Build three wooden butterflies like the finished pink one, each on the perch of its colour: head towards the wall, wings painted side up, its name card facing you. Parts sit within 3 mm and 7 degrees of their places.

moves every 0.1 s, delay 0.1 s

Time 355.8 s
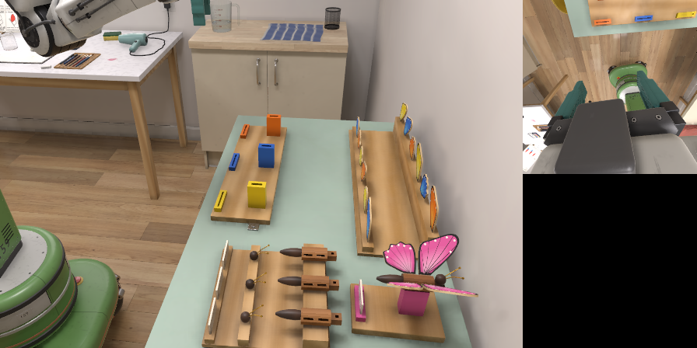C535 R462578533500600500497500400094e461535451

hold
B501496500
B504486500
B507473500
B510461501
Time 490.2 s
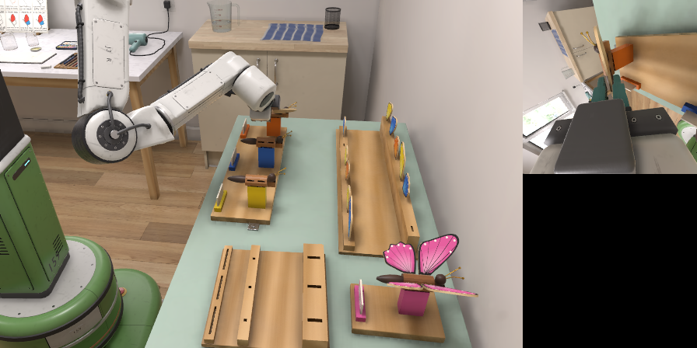C535 R501636522510560579491580441015e426602425

R500485476498497499500
R502483468497495498500
R507487466495491497500e511481479
R511492467493488495500
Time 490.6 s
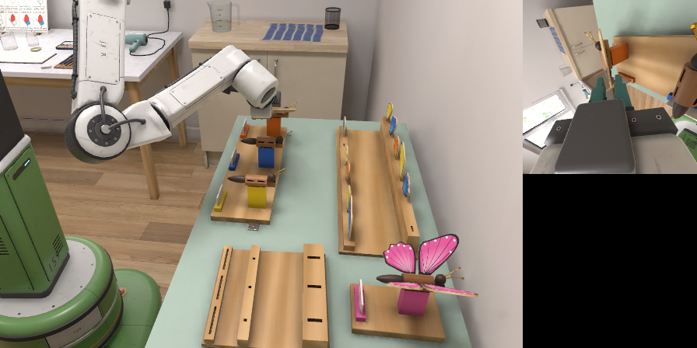C535 R501631513508562578495579438020e426596417

R513495468492485494500
R514497468491485494500
R515497468491485494500
R515498467491484494500
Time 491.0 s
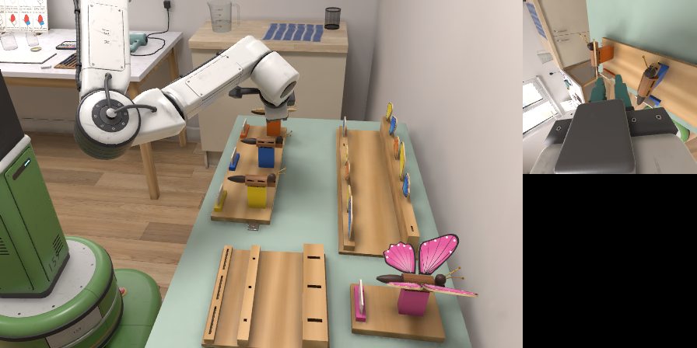C535 R507628499498570571514570430020e436587409

R515498467491484494500
R515498467491485494500
R515499467491485494500
R515500467491485494500
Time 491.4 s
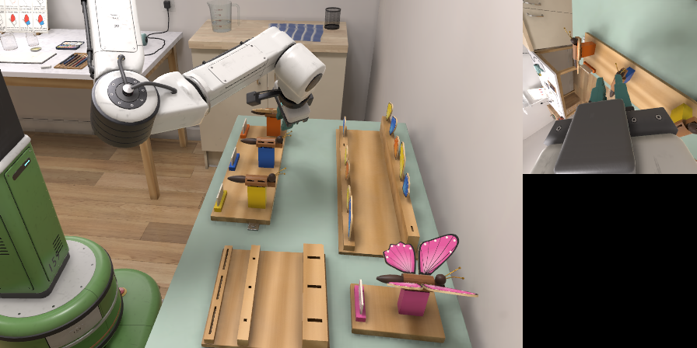C535 R513627484490580559537558428020e447577403

R515500467491485494500
R515500466491485494500
R516501466491484494500
R516501466491484494500
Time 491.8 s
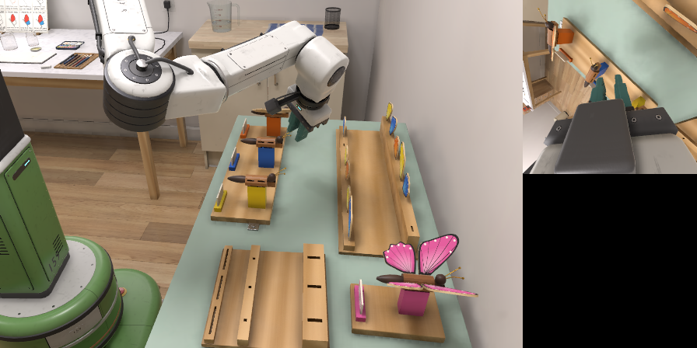C535 R519627469485588545558545432020e454568400

R516502467491485494500
R516502467491485494500
R517502466490485494500e512482497
R517503466490485494500e511482497
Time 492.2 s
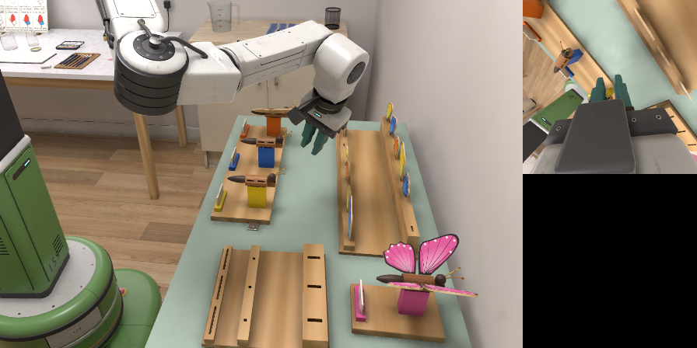C535 R526628455484594529576531443020e460561398

R517503466491485494500
R517503467491485494500
R517504467491485494500
R517504467491485494500
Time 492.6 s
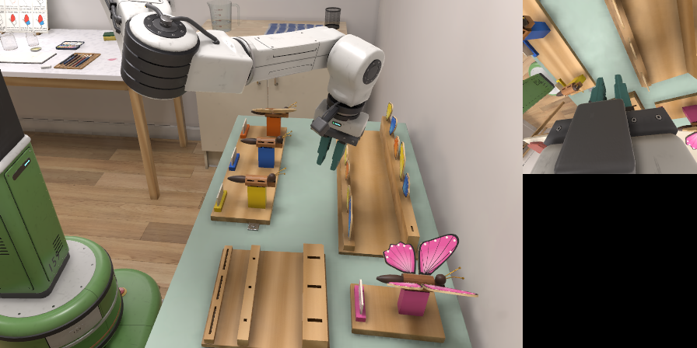C535 R534630440488598512590516459020e464554397

R516504467491485494500
R515506470492486494500
R513511475493489495500e502497500
R510515481495492496500e502500501
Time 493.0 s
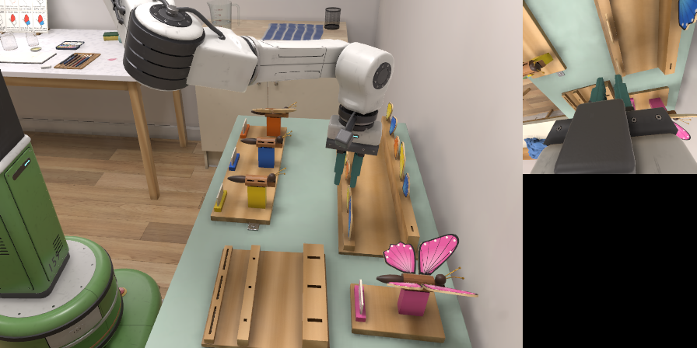C535 R541632426495600498598504478020e466552397

R506515489497495498500
R502512495
R500507499499499499500
hold
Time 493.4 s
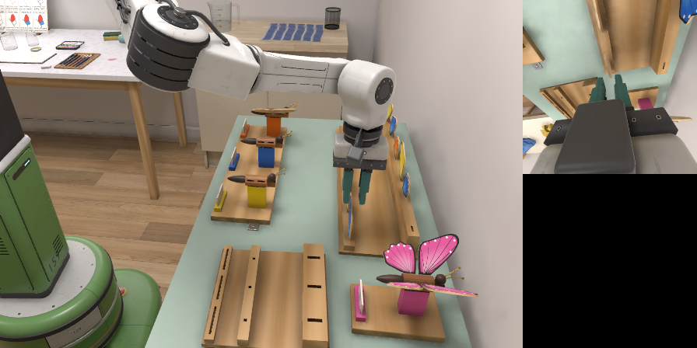C535 R544638420498600493599501486020e467553398

hold
hold
R499505499
R499512498501501500500
